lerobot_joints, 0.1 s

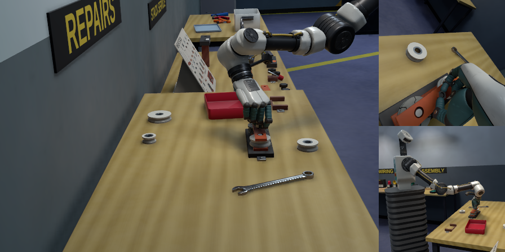R joints 40 24 56 56 -95 -84, 530 -343 49, 1 0 -100, 26 96 0, 5, tips 18 32 107, 19 59 108, 7 45 63, -10 43 56, -22 42 51. Torso joints 441. Base. Camera 1541 541 534, -62 -71 -33, -75 66 -4
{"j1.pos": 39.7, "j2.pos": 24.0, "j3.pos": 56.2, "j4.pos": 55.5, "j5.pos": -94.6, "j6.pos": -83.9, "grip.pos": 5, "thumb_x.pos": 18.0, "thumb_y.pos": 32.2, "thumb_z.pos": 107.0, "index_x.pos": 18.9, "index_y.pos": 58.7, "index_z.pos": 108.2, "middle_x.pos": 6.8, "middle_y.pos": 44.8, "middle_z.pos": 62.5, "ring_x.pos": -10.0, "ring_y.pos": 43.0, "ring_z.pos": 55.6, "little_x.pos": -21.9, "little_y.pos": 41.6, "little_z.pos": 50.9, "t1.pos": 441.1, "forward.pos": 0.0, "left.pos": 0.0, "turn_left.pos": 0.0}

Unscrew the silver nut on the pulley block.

{"j1.pos": 39.7, "j2.pos": 24.1, "j3.pos": 56.2, "j4.pos": 55.3, "j5.pos": -94.8, "j6.pos": -82.9, "grip.pos": 0, "thumb_x.pos": 18.0, "thumb_y.pos": 35.2, "thumb_z.pos": 105.0, "index_x.pos": 18.9, "index_y.pos": 55.2, "index_z.pos": 106.2, "middle_x.pos": 6.8, "middle_y.pos": 44.9, "middle_z.pos": 62.6, "ring_x.pos": -10.1, "ring_y.pos": 43.3, "ring_z.pos": 55.4, "little_x.pos": -21.5, "little_y.pos": 41.5, "little_z.pos": 50.9, "t1.pos": 441.2, "forward.pos": 0.1, "left.pos": 0.0, "turn_left.pos": 0.0}
